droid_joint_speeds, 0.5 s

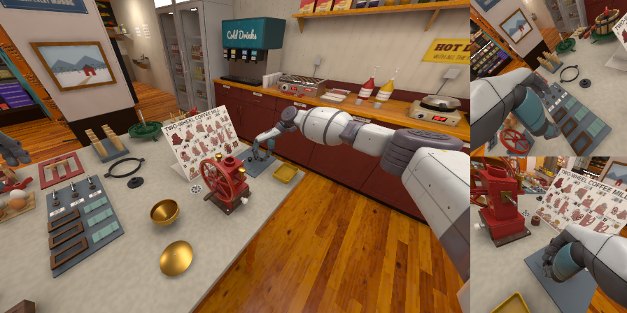R joints 102 53 -84 65 125 -69 -54, 802 -372 86, -22 15 -96, 50 87 2, 12, tips 21 41 153, 34 73 155, 9 74 154. L joints 135 79 -94 117 72 -77 51, 665 424 336, 0 0 -100, -98 -18 0, 83, tips 22 -6 153, 34 -109 155, 9 -109 154. Torso joints 450. Base. Head -18 37. Camera 213 -27 600, 76 -25 -61, -31 -95 0

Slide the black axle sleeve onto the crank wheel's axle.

[-0.11, -0.06, 0.08, -0.22, 0.50, -0.30, 0.88, 1.00, 0.000, 0.002, 0.000, 0.000, 0.000, 0.000, -0.002, -0.002, 0.000, 0.00, 0.00, 0.00, 0.00, 0.00, 0.00, 0.00, 0.31, 0.000, 0.000, 0.000, 0.000, 0.000, 0.000, 0.000, 0.000, 0.000, -0.001, 0.000, 0.000, 0.000, 0.00, 0.00]
